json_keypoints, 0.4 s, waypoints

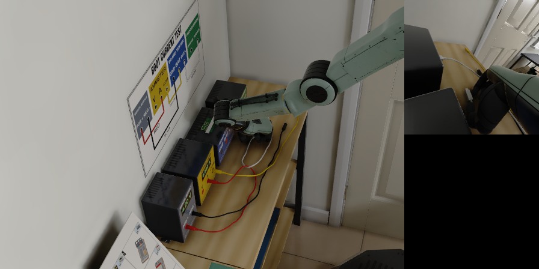R 606 -47 -1, 16 -13 -98, -63 -77 0, 10, tips 22 36 128, 23 77 130, 8 52 89, -14 48 80. Base. Camera -58 1184 1389, 42 -58 -70, -85 -51 -8
{"arm": {"points": [586.3, -30.9, 116.2, 615.3, -35.4, -1.2, 596.4, -58.6, -1.1], "thumb": [22.4, 35.5, 128.4], "index": [23.4, 76.8, 130.4], "middle": [8.2, 52.2, 89.0], "ring": [-13.5, 48.0, 79.9]}, "base": [0.0, 0.0, 0.000]}

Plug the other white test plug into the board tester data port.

{"arm": {"points": [591.3, -14.0, 116.4, 620.6, -18.0, -0.9, 601.0, -42.1, -0.9], "thumb": [22.4, 35.6, 128.4], "index": [23.4, 77.3, 130.4], "middle": [8.2, 52.3, 89.2], "ring": [-13.5, 47.9, 79.9]}, "base": [0.1, 0.0, 0.000]}
